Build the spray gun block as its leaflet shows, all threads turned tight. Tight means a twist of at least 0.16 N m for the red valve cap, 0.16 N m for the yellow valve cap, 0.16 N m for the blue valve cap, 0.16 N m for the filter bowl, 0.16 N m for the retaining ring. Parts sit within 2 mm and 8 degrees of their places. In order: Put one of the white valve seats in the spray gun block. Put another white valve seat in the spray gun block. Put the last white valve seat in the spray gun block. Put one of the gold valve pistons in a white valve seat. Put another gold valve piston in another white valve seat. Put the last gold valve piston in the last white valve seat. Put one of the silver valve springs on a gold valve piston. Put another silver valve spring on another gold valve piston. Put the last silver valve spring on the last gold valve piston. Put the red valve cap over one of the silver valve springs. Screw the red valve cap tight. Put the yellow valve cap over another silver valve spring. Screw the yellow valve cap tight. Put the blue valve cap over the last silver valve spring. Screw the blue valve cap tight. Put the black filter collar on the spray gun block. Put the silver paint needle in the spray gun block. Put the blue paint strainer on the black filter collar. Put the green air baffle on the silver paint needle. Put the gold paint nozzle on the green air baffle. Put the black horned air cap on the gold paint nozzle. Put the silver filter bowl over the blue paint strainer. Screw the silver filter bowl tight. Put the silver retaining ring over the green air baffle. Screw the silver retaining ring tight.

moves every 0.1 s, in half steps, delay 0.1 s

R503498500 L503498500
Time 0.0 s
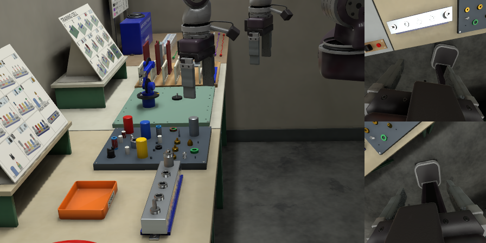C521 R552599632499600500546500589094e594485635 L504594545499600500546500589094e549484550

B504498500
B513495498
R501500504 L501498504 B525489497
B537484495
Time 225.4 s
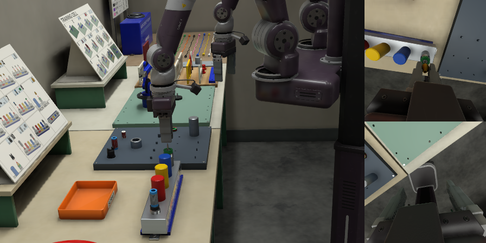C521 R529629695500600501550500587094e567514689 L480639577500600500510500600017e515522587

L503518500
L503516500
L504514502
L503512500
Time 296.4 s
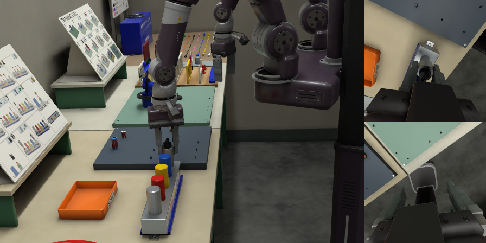C521 R528629695500600501550500587094e567514689 L480647576499600500600501505034e510528585

L503496500500606500500
L503496500500602500500
L503496500500582500500
L503496500500558500500
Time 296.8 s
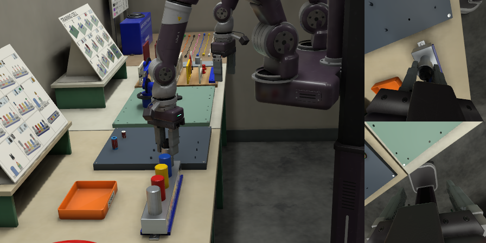C521 R529629695500600501550500587094e567514689 L480648576499600500569501428034e509528585

L503496500500532500500
hold
hold
hold
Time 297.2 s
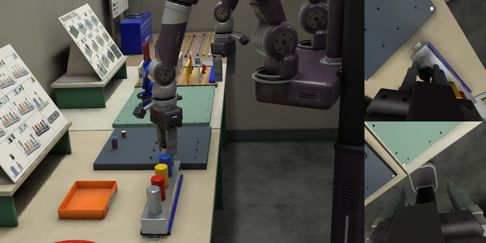C521 R529629695500600501550500587094e567514689 L480648576499600500554501416034e509528585

hold
L503496500500500500510
L503496500500500500509
hold
hold
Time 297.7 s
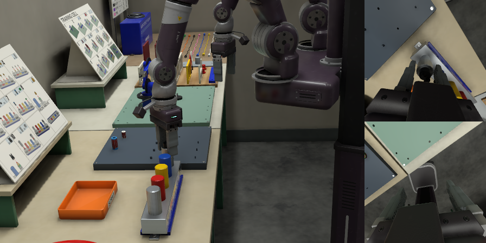C521 R529629695500600501550500587094e567514689 L480647576499600500554501416043e510527585

L501498501500494500500
L501498501500468500500
L504498502500438500500
L504498502500412500500
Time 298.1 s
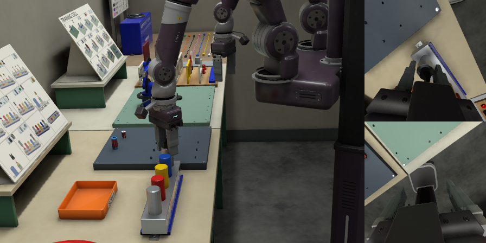C521 R529629695500600501550500587094e567514689 L480647576499600500566501425043e509528585

L503498500500396500500
L503498500500390500500
L503498500500388500500
L503498500500390500500
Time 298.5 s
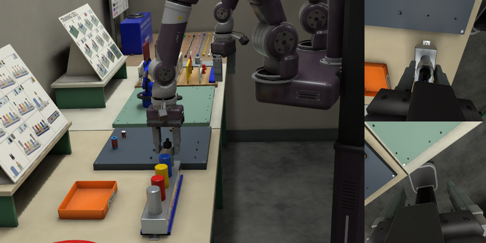C521 R529629695500600501550500587094e567514689 L480647576499600500600501492043e509527585

L503498500500390500500
L503498500500390500500
L503498503500390500500
L503498503501388499500
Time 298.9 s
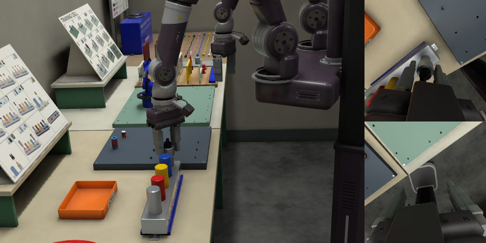C521 R529629695500600501550500587094e567514689 L480647576499600500574501567043e509527585

L503498500501388499500
L503496500500390500500
L503496500500390500500
L501498501500390500500
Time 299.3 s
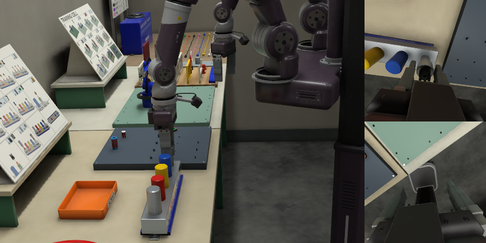C521 R529629695500600501550500587094e567514689 L480647577499600500502500600043e509527585

L501498501500388500500
L501498501500388500500
L503498500500390500500
L503498500500388500500
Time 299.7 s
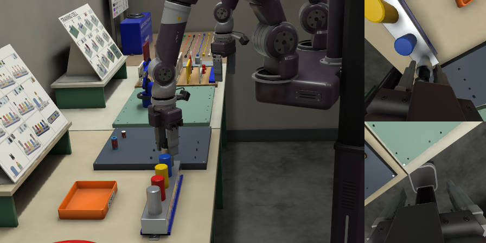C521 R529629695500600501550500587094e567514689 L480647577499600500421499561043e509527585

L503498500500394500500
L504498502500412500500
L504498502500436500500
L503496500499466501500
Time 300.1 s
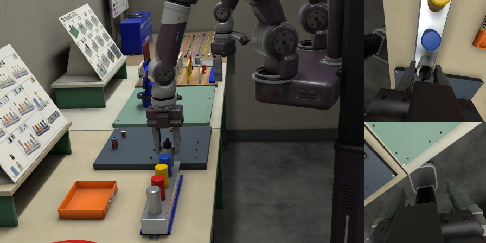C521 R529629695500600501550500587094e567514689 L480647577500600500400499505043e509527585

hold
hold
L504498502500500500460
L503498500500500500460
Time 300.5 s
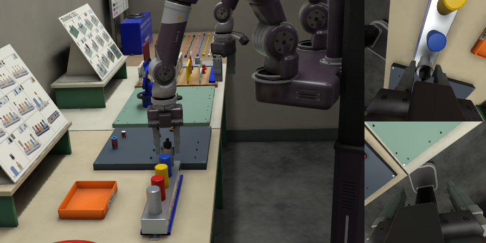C521 R529629695500600501550500587094e567514689 L480647576499600500400499496043e509527585

L501498501501502501466
hold
L501498501500504500500
L503498500500530500500
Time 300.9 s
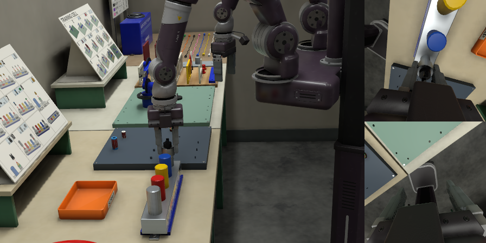C521 R529629695500600501550500587094e567514689 L480647576499600500400499496034e509527585

L503498500500560500500
L503498500500582500500
L501498501500596500500
L501498501500602500500
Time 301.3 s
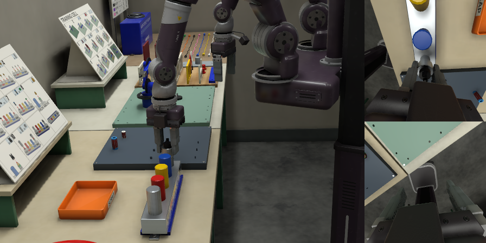C521 R529629695500600501550500587094e567514689 L480647576499600500409499542034e509527585

L503498500500604500500
L503498500500604500500
L503498500500604500500
Re499500501 L503498500500604500500e507504502
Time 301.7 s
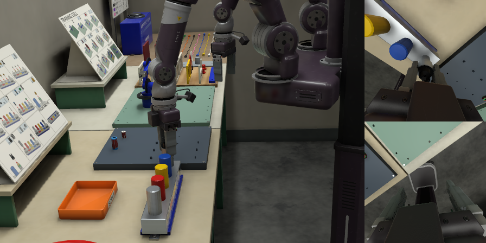C521 R529629695500600501550500587094e567514689 L480647576499600500474499596034e509527585

L503498500500604500500
L503498500500602500500
L503498500500602500500
L503498500500604500500
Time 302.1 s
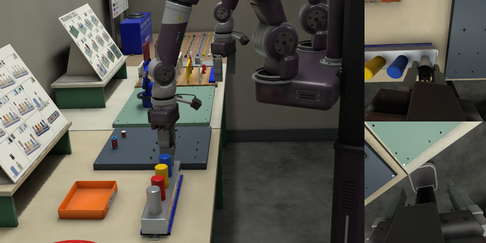C521 R529629695500600501550500587094e567514689 L480647577500600500539500592034e510528585

L503498500500604500500
L503498500501604501500
L503498500501604501500
L503498500500602500500
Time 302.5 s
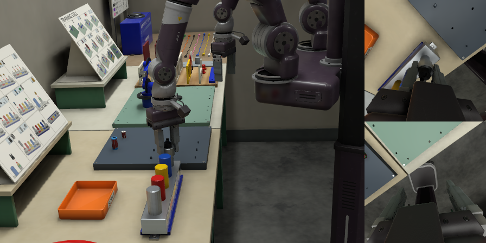C521 R529629695500600500550500587094e567514689 L480647577499600500592500538034e510528585

L503498500500604500500
L503496500500604500500
L503496500500602500500
L503496500500584500500
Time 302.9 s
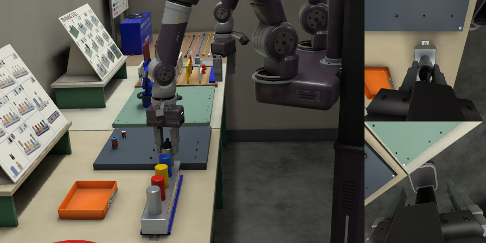C521 R529629695500600501550500587094e567514689 L480647577500600500593500464034e510528585

L503496500500560500500
L503496500500534500500
hold
hold
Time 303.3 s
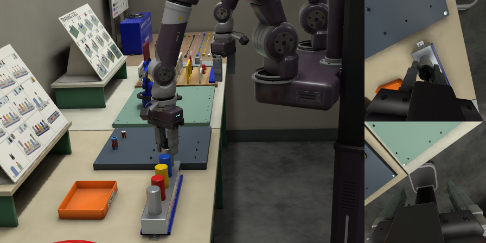C521 R528629695500600501550500587094e567514689 L480647576500600500575500434035e510528585

hold
hold
L504496502500504500513
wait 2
L501498501
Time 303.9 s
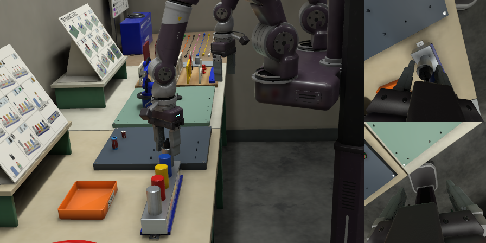C521 R529629695500600501550500587094e567514689 L480647577500600500574500433047e510528585

hold
hold
L503498500
hold
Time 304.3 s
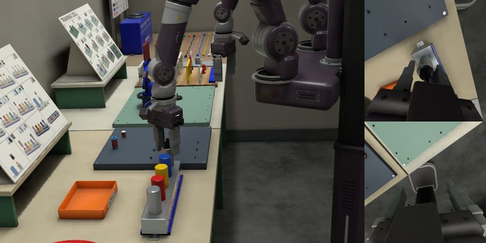C521 R529629695500600501550500587094e567514689 L480647577500600500574500432047e510528585

hold
L503486500
L503470500
L503444500
L504422502
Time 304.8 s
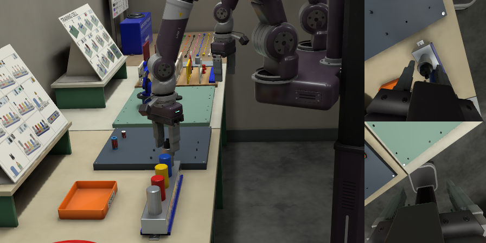C521 R528629695500600501550500587094e567514689 L480643576500600500574500432047e511526586

L514408504
L525408507
L539416511
L547428514
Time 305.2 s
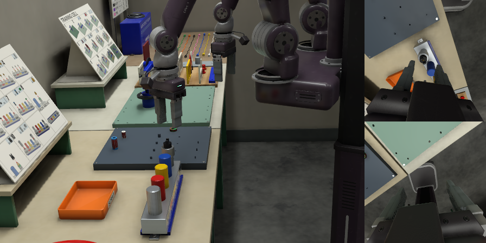C521 R529629695500600501550500587094e567514689 L483625577499600500574501432047e523515589

L542450514
L529470509
L515486505
hold
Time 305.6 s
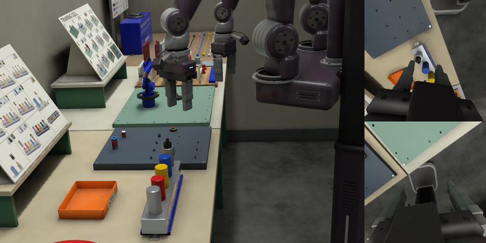C521 R529629695500600501550500587094e567514689 L490616580499600500574501432047e535508593

hold
hold
hold
hold
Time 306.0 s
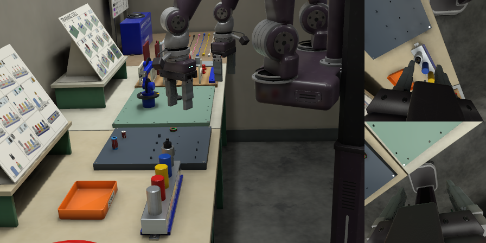C521 R529629695500600501550500587094e567514689 L490615580500600500574500432047e536507593

hold
hold
hold
hold
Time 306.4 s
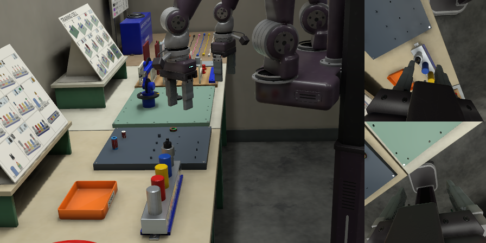C521 R529629695500600501550500587094e567514689 L490615580500600500574500432047e536507593

hold
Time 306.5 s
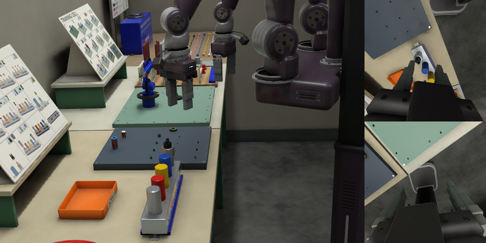C521 R529629695500600501550500587094e567514689 L490615580500600500574500432047e536507593

hold
hold
L503498500
done
